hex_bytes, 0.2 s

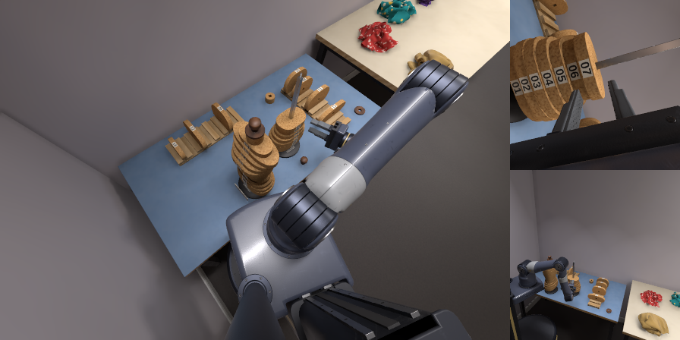R 228 670 503, -83 7 56, -6 -100 4, 39. Base. Camera 876, 0 91 42, 100 0 0

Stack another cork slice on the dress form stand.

76D7D87609476E37EBA50800800800
